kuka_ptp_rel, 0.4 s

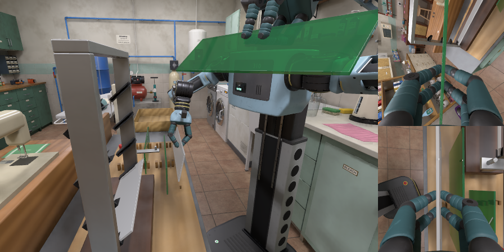R joints 45 45 -60 131 53 -86 92, 396 -77 122, 26 26 -93, 92 -35 16, 0, tips 19 -10 130, 19 4 130, -19 4 130, -19 -10 130. L joints 82 85 -33 128 -93 90 -133, 442 322 473, 77 -5 -63, -63 -10 -77, 0, tips 18 11 129, 19 -3 129, -19 -4 129, -19 9 130. Torso joints 711. Base. Camera 711 578 431, -46 -83 -31, -87 49 0

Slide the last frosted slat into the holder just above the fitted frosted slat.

R: PTP_REL {A1 12.38, A2 -16.98, A3 -3.45, A4 -3.38, A5 -6.55, A6 -13.67, A7 6.84}
L: GRIP(0.3)
L: SET_thumb({thumb_x 0.0, thumb_y 1.2, thumb_z 1.1})
L: SET_middle({middle_x 0.0, middle_y 1.0, middle_z -1.1})
L: SET_ring({ring_x 0.0, ring_y 0.0, ring_z -1.0})
